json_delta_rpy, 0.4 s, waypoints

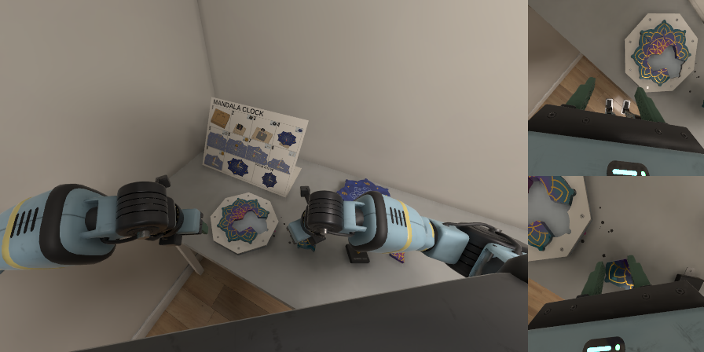R 397 -166 64, 26 2 -97, 25 -97 5, 41. L 412 145 147, 32 -4 -95, -10 -100 1, 71. Base. Head -9 46. Camera 147 -12 595, 69 -11 -72, -15 -99 0

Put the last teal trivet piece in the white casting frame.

{"right": {"position": {"x": 21.3, "y": 45.2, "z": 16.8}, "rotation": {"roll": -2.6, "pitch": 3.7, "yaw": 39.0}, "grip": 0.30}, "left": {"position": {"x": -3.0, "y": 25.6, "z": 6.0}, "rotation": {"roll": 0.1, "pitch": 0.1, "yaw": 0.2}}, "base": {"forward": 0.2, "left": 0.1, "turn_left": 0.0}, "head": {"pan": -0.2, "tilt": 0.0}}
